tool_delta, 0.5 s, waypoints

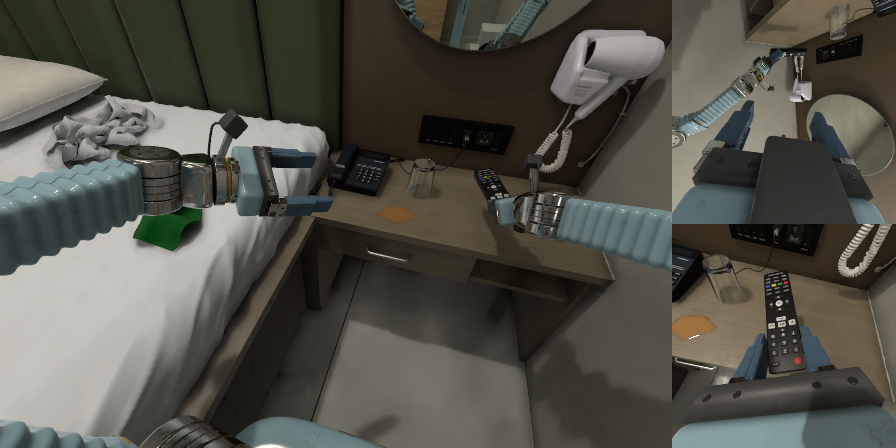R 381 454 554, 17 56 81, 96 -26 -2, 46. L -34 292 414, 89 27 37, -30 -27 92, 82. Camera 592, 0 68 73, 100 0 0

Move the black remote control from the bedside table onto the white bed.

R540425441535525457492 L504524569519511536496
